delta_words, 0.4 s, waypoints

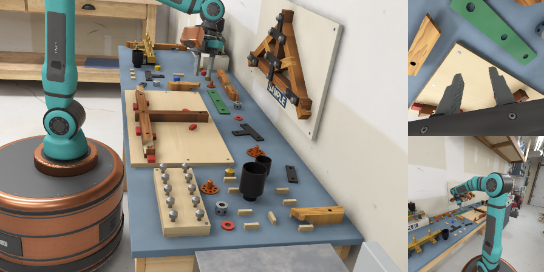R 43 466 1472, -6 94 -32, 89 -10 -45, 39. Base. Camera 560, 5 44 90, 99 -10 0

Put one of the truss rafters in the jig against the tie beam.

R right 80 down 10 away 148 tipnear 9 ccw 28 tipleft 6
